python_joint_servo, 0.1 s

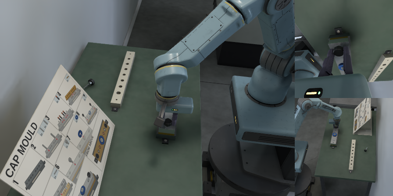R joints -51 35 -16 98 -4 58 100, 462 336 70, 0 0 -100, 100 8 0, 24. Torso joints 296. Camera 470 983 724, 6 -75 -66, -99 -12 5
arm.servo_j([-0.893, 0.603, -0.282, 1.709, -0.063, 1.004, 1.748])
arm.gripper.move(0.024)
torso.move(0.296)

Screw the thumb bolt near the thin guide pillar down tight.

arm.servo_j([-0.972, 0.611, -0.406, 1.728, 0.028, 1.012, 2.181])
arm.gripper.move(0.000)
torso.move(0.294)
